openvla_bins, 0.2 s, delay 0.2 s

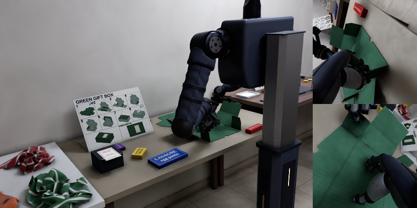R 324 137 1717, 11 94 32, -85 25 -47, 81, tips 15 -1 124, 20 98 125, 4 92 124, -12 95 122, -28 96 107. L 269 143 1547, -29 74 60, -81 14 -57, 0, tips 15 -38 125, 24 -53 126, 6 -53 125, -10 -40 66, -21 -39 59. Base. Camera 658, -7 -96 -28

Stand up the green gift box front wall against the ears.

128 128 128 128 128 128 221 128 128 128 128 127 128 128 129 128 128 128 128 128 128 128 125 125 131 117 131 121 0 128 128 128 128 129 128 128 128 128 128 128 126 129 128 127 128 128 128
